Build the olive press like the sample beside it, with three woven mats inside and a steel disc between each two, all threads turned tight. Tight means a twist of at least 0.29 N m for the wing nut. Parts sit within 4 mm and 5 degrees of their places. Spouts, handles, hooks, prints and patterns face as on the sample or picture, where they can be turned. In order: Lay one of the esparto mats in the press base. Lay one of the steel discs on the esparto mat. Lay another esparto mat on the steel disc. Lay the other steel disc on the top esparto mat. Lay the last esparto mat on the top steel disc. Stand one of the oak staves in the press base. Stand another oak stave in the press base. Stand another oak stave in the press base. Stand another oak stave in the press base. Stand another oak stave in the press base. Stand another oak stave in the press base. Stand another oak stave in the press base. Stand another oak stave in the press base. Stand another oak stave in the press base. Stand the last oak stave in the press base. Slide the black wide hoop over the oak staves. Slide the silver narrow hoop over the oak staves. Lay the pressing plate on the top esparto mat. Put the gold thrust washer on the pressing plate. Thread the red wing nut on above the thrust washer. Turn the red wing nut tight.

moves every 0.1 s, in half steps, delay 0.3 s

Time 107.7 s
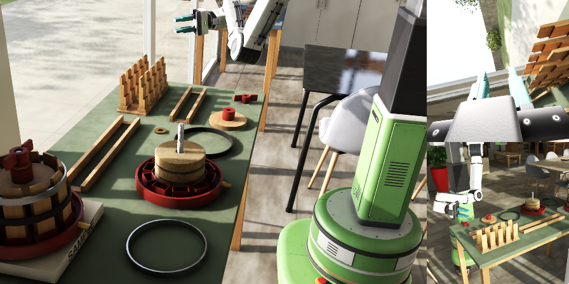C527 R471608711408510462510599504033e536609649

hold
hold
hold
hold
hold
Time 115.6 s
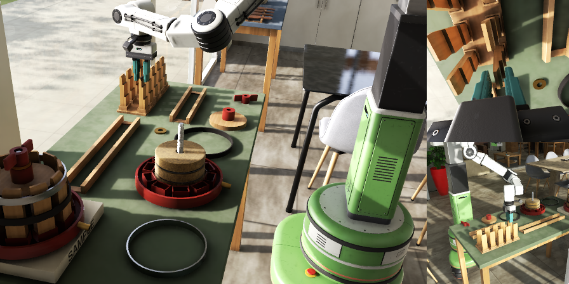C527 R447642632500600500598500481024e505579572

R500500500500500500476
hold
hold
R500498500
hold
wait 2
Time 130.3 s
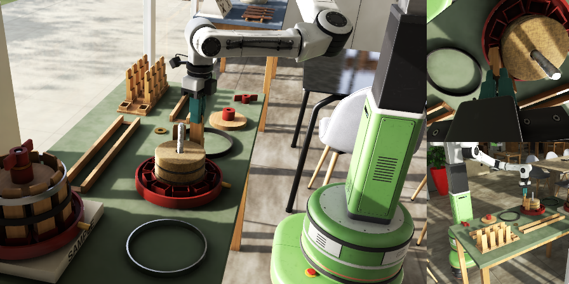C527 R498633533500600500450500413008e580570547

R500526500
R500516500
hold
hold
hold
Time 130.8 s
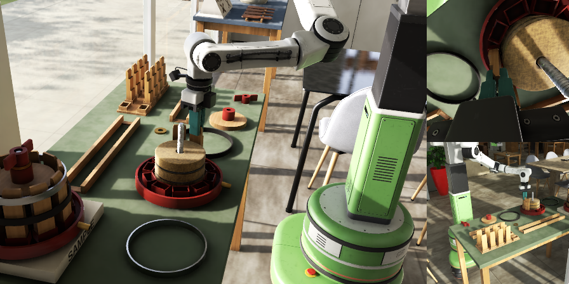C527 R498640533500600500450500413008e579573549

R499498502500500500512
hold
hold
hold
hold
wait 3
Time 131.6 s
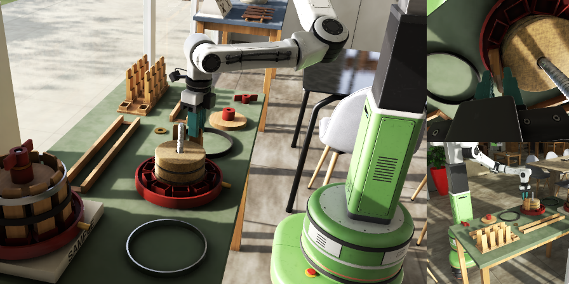C527 R498640534500600500450500413020e579573549

R502486501
R502470501e502482489
R498452506
R492444516500502500504
R480452549500506500500
R466466581500512500500e469498492
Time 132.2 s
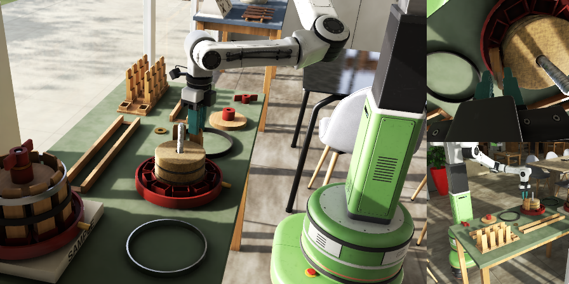C527 R498636534500600500450500413020e580570547

R456484607500522500500e455502492
R452494617501532498500
R450498620500536500500
R448500622500540500500
R451500621500540500500e414510503
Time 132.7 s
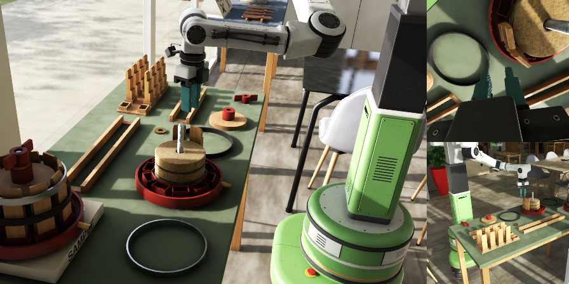C527 R490627552500600500440500420024e571570545

R451500621502540501500e405504507
R450500620502540501500
R450502620500542500500
R450504620500542500500
R451506621500540500500e388506539
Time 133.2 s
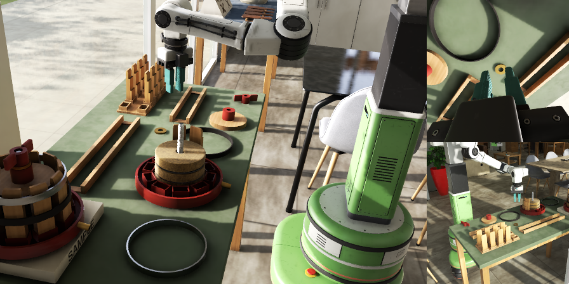C527 R477627584500600500416500446024e548573547

R451508621502540501500e390502547
R450510620502540501500e390500557
R450512620500540500500e395502568
R452516617500540500500e401500574
R454516609502538501500e415498574
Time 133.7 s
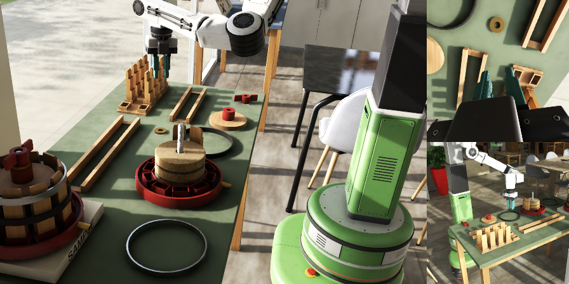C527 R463629615500600500402500481024e518574558

R461516596502532501500e429498568
R471514569502524501500e450498553
R481508543502516501500
R491502518
hold
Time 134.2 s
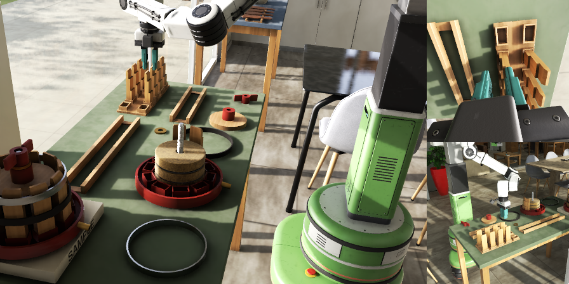C527 R452633643501600500401501514024e497574576

R500500500
hold
hold
R501510498
R501522498
R500532500
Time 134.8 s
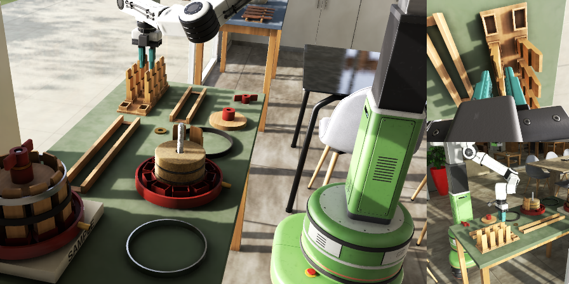C527 R450634647500600500402500518024e496574578

R500536500
R500532500
R500526500
R500514500
hold
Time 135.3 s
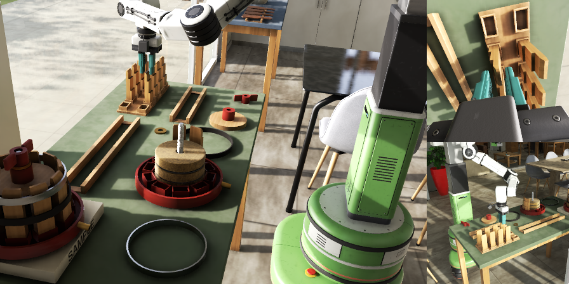C527 R450641647500600500402500518024e497577579

hold
R501500498499500502476
hold
hold
hold
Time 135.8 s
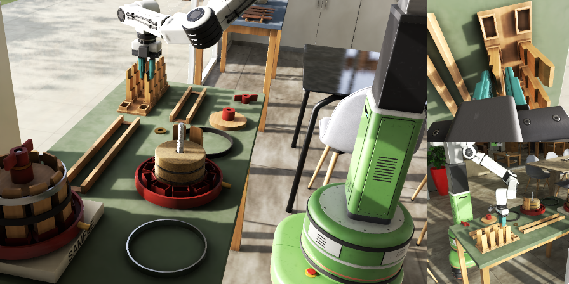C527 R450643647500600500402500518024e498578579

hold
hold
hold
hold
hold
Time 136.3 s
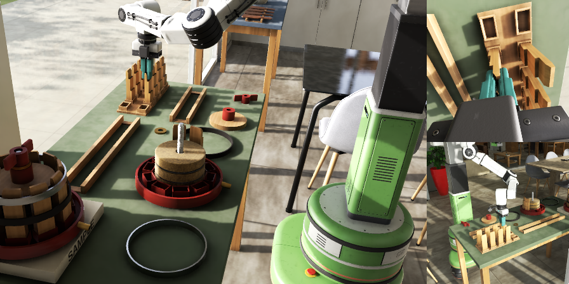C527 R450643647500600500402500518008e498578579

hold
R500484500
R500468500e490482493
R503452495e490476486
R509442482e498474477
R523438451501496498500e522476452
R535442418501494498500
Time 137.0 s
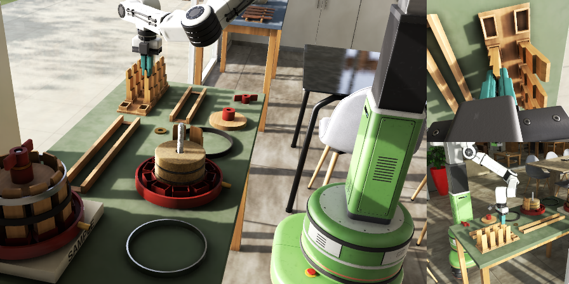C527 R450638646499600500402499518008e497575578

R547454397498490499500
R552462388498486499500
R553464384500484500500e593480420
R553464384501484498500e597474425
R554466385499482497500e601474435
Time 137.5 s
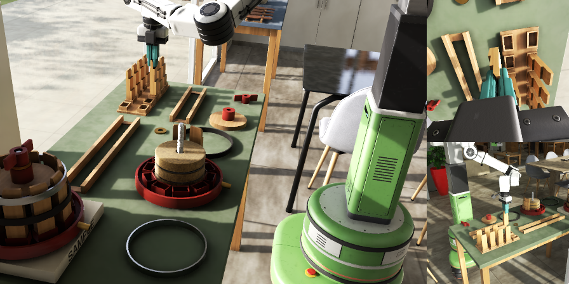C527 R460624626500600500401500511008e511571561

R553466384498482499500e604476444
R553466384500482500500e608472452
R553464384500482500500
R553466384498482499500
R552468385498482499500
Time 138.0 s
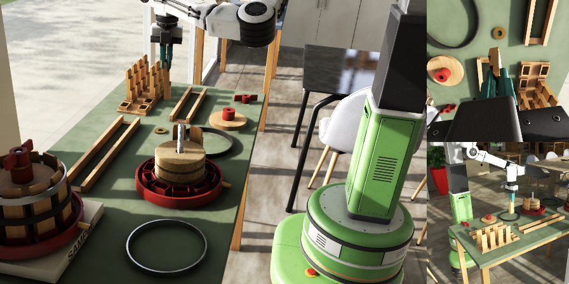C527 R474615595500600500400500496008e538564544

R552470385500482500500e599468484
R553470384500482500500e596466489
R554474382500482500500e586470497
R553478384500484500500e580474502
R554482382498482499500e572474504
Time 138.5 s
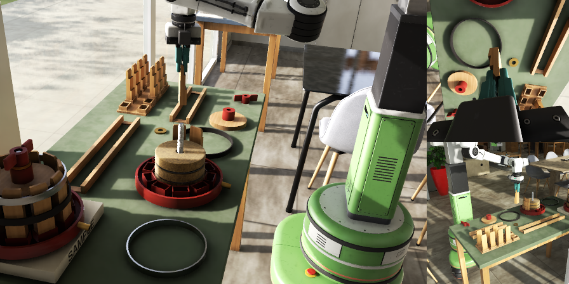C527 R487607565500600500402500479008e566556539

R554488382498482499500e560478506
R550498392500484500500e549488509
R543506406500486500500e538492508
R531514432498490499500
R518516459498494499500
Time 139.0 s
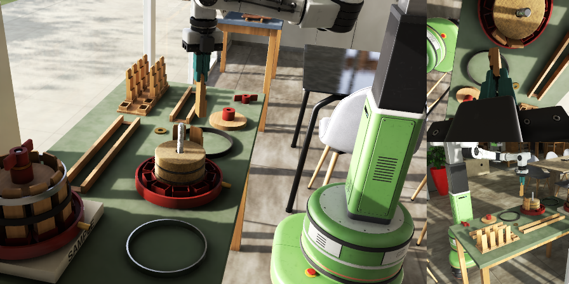C527 R501603535500600500407500464008e584551540

R508510484
hold
R500500500
hold
hold
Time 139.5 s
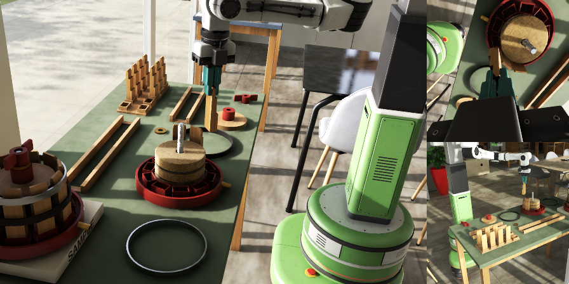C527 R506606525500600500408500460008e587551541

hold
R500512500
R500530500
R500556500
R500578500
R500592500e499542516
R500590500e497538515
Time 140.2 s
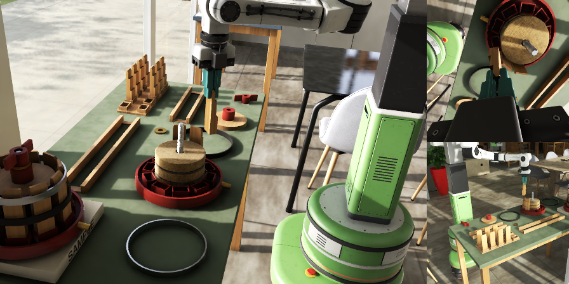C527 R506611524500600500408500460008e587555542

R500570500e497532512
R499550502e498526511
R500536500e497518508
R500532500e497516508
R502530501e498514506
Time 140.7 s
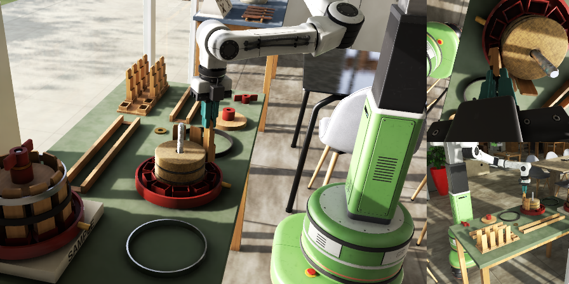C527 R506632524500600500408500460008e585564546

R501528503e498512506
R500516500e499506504
R500504500e499502502
hold
hold
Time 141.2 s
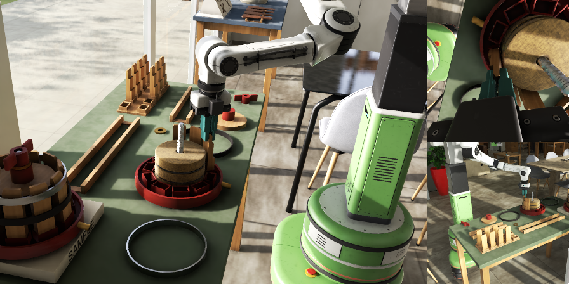C527 R506640525500600500409500460008e584568547

hold
R500500500500500500512
hold
hold
hold
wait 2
